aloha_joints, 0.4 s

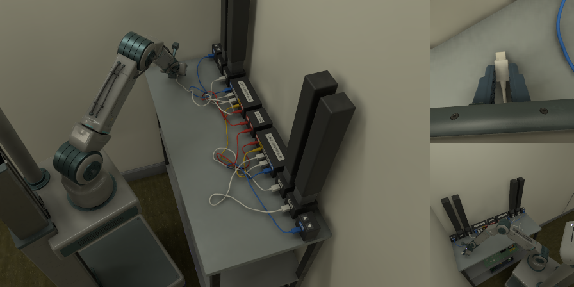R joints -19 52 16 90 22 1 -41, 648 390 21, 44 46 -77, 70 -71 -2, 17. Torso joints 544. Base. Camera -1 -788 1168, 37 50 -78, 81 -59 0
[-0.338, 0.915, 0.285, 1.576, 0.382, 0.013, -0.718, 0.15, 0.544, 0.000, 0.000, 0.000]

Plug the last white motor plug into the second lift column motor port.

[-0.559, 0.838, -0.012, 1.554, 0.509, 0.097, -0.522, 0.00, 0.544, 0.000, 0.000, 0.000]
